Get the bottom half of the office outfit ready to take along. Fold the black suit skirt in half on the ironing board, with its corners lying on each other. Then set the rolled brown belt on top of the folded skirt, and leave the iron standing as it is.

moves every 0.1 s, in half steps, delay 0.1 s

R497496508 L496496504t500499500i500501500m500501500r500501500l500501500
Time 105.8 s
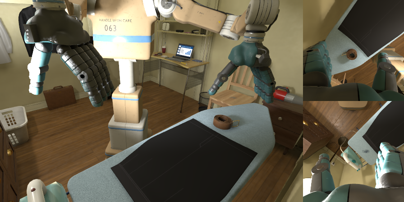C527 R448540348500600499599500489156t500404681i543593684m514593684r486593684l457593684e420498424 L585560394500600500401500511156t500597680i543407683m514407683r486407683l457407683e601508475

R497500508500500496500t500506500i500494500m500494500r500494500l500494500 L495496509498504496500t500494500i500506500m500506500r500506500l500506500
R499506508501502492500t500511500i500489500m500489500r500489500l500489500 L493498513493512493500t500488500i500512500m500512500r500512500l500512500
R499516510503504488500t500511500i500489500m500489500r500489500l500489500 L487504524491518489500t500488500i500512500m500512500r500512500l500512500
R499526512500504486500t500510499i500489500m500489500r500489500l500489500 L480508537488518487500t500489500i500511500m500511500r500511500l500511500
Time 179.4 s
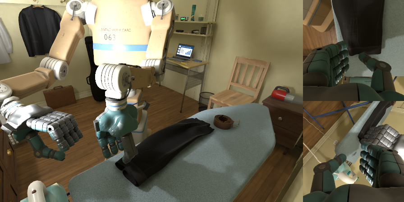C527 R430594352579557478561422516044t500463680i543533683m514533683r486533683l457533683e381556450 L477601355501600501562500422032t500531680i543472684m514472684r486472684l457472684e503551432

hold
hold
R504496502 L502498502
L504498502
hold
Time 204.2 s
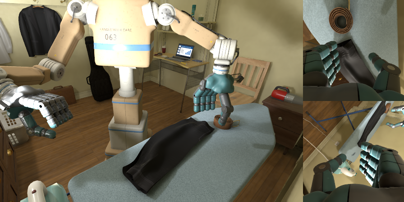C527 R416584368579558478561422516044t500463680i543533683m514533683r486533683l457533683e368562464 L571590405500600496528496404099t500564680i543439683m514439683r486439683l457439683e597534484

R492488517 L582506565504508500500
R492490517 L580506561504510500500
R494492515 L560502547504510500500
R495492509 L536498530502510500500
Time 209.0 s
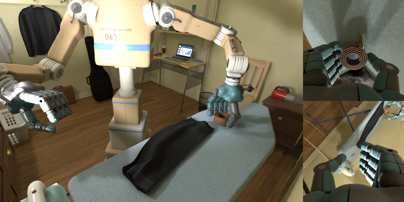C527 R415582372579557478561422516044t500463680i543533683m514533683r486533683l457533683e365563467 L592607422500600500517500402080t500555680i543449683m514449683r486449683l457449683e605518502

L487430495
L492460499
hold
hold
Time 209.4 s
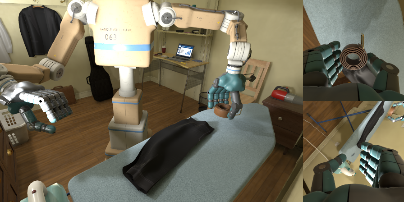C527 R415582372579557478561422516044t500463680i543533683m514533683r486533683l457533683e365563467 L589594421500600500517500402080t500555680i543449683m514449683r486449683l457449683e608501498

hold
hold
hold
L496492504
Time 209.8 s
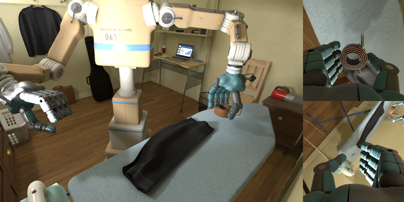C527 R415582372579557478561422516044t500463680i543533683m514533683r486533683l457533683e365563467 L589594421500600500517500402080t500555680i543449683m514449683r486449683l457449683e608502498

hold
hold
hold
L488490497
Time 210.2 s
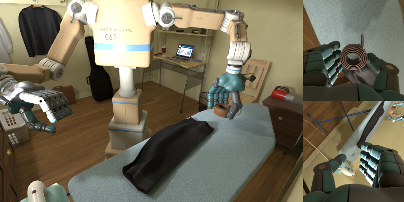C527 R415582372579557478561422516044t500463680i543533683m514533683r486533683l457533683e365563467 L589594421500600500517500402080t500555680i543449683m514449683r486449683l457449683e608501498

L473486489498500502500
L449482476496500504500
L427478464496500504500
L416476455496500502500
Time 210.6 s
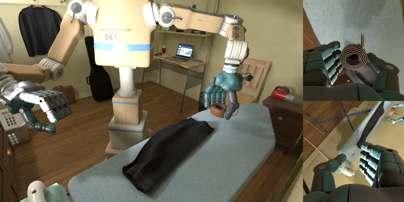C527 R415582372579557478561422516044t500463680i543533683m514533683r486533683l457533683e365563467 L582592416498600499517499402080t500555680i543449683m514449683r486449683l457449683e607507496

L416478453496500502500
L416482455494500505500
L416484455494500505500
L417486457494500505500
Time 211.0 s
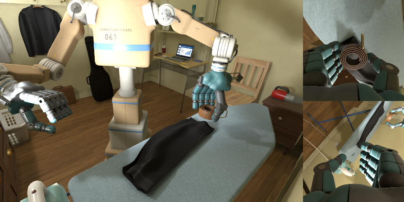C527 R415582372579557478561422516044t500463680i543533683m514533683r486533683l457533683e365563467 L564588406495600496518497402080t500555680i543449683m514449683r486449683l457449683e600530487

L414490456494502505500
L416500455494500505500
L416510455494500505500
L421524459494500505500
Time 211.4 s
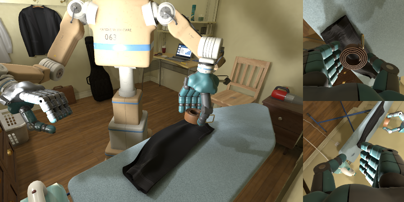C527 R415582372579557478561422516044t500463680i543533683m514533683r486533683l457533683e365563467 L546588396492599492518494402080t500555680i543449683m514449683r486449683l457449683e584549474

L429538464
L444552472
L460560481
L479556492502500498500
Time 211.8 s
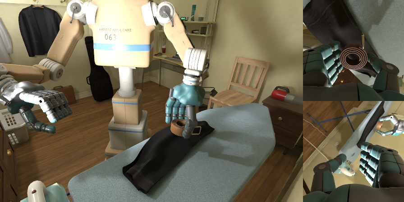C527 R415582372579557478561422516044t500463680i543533683m514533683r486533683l457533683e366563467 L532598388490599491517493402080t500555680i543449683m514449683r486449683l457449683e564564467

L494546501504500496500
L502530502503500494500
L502518502503500494500
L500506502
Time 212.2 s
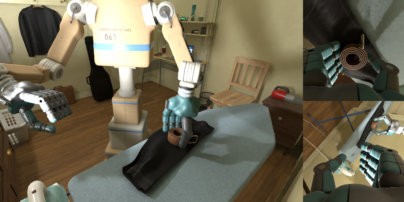C527 R415582372579557478561422516044t500463680i543533683m514533683r486533683l457533683e366563467 L531607387493600494517495402080t500555680i543449683m514449683r486449683l457449683e554569467

L500498504500500498500
L500496504
hold
hold
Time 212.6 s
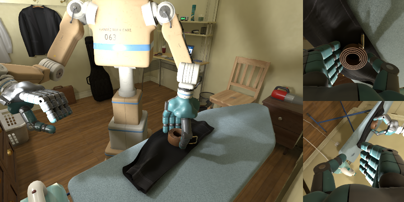C527 R415582372579557478561422516044t500463680i543533683m514533683r486533683l457533683e366563467 L531608387495600495517496402080t500555680i543449683m514449683r486449683l457449683e553570467

hold
L500498502
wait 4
Lt500488499i500505500m500505500r500505500l500505500
Lt500496500i500499500m500500501r500499500l500499500
Lt500505500i500494500m500494500r500494500l500494500
Lt500508500i500492500m500492500r500492500l500492500
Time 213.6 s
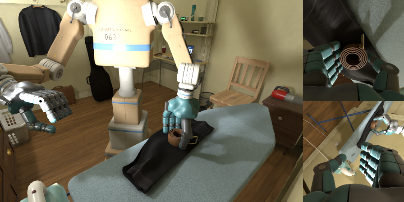C527 R415582372579557478561422516044t500463680i543533683m514533683r486533683l457533683e366563467 L531608387495600495517496402080t500555680i543449683m514449683r486449683l457449683e553570467

L500498502t500509500m500492500r500492500l500492500
Lm500495500r500495500l500493500
Lt500503500r500498500
Lm500499500l500496500
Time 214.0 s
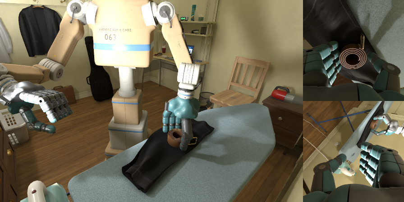C527 R415582372579557478561422516044t500463680i543533683m514533683r486533683l457533683e366563467 L531608387495600495517496402094t500562680i543442684m514442684r486442684l457442684e553570467

hold
hold
Ll500496500
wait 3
L498486502498500502500t500503500i500496500m500496500r500496500l500492500
L500474504494500505500t500504500l500491500
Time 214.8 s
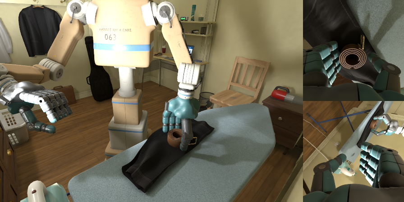C527 R415582372579557478561422516044t500463680i543533683m514533683r486533683l457533683e366563467 L531608387495600495517496402096t500563680i543441683m514441683r486441683l457441683e553570467

L502452504493500507500l500490499
L503432506495500507500l500497500
L501422508495500507500l500499500
L501422512495500507500l500501500
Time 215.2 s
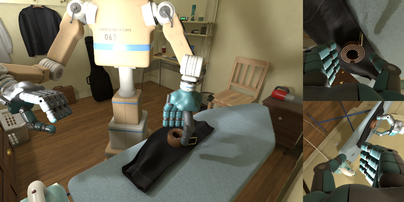C527 R415582372579557478561422516044t500463680i543533683m514533683r486533683l457533683e365563467 L531599387490599491518493402103t500565680i543436683m514436683r486436683l457436683e560566467

L502424516495500507500
L500428518497500506500
L500446516
L499464512500502502500
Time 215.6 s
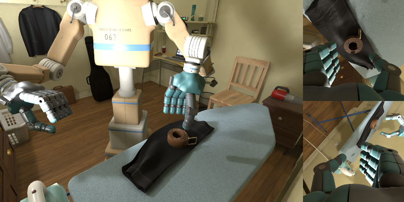C527 R415582372579557479561422516044t500463680i543533683m514533683r486533683l457533683e366563467 L531584390486598487518490402103t500566680i543437683m514437683r486437683l457437683e571558465

L499482506
L498492502500500502500
hold
hold
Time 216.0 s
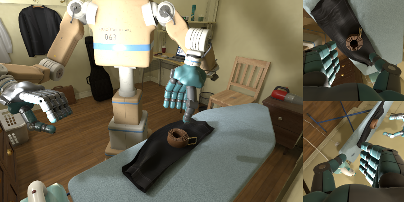C527 R415582372579557478561422516044t500463680i543533683m514533683r486533683l457533683e366563467 L531580391485598487518490402103t500566680i543437683m514437683r486437683l457437683e574555465

L500496504
hold
hold
hold
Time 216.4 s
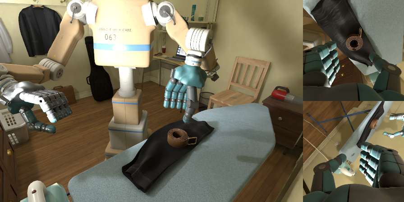C527 R415582372579557478561422516044t500463680i543533683m514533683r486533683l457533683e366563467 L531580391485598487518490402103t500566680i543437683m514437683r486437683l457437683e575555465

hold
hold
hold
hold
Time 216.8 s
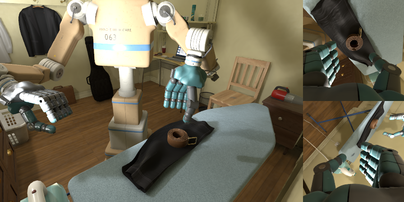C527 R415582372579557478561422516044t500463680i543533683m514533683r486533683l457533683e366563467 L531580391485598487518490402103t500566680i543437683m514437683r486437683l457437683e575555465

hold
hold
hold
hold
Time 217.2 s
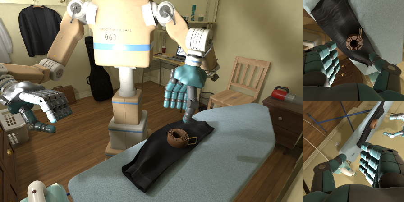C527 R415582372579557478561422516044t500463680i543533683m514533683r486533683l457533683e366563467 L531580391485598487518490402103t500566680i543437683m514437683r486437683l457437683e575555465

done
